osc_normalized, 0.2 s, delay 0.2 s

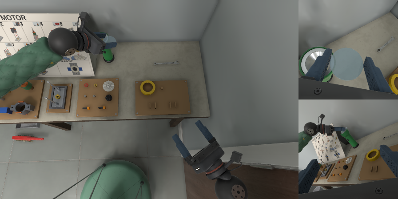R 411 -341 236, 82 57 -7, 49 -76 -43, 110. L 786 -15 196, 58 -49 -65, -65 -76 0, 59. Camera 332 -200 789, 31 -1 -95, 5 -100 2

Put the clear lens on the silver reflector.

[0.000, 0.000, 0.000, 0.000, 0.000, 0.000, -1.00, 0.041, 0.059, -0.013, -0.003, -0.013, 0.037, -0.03]
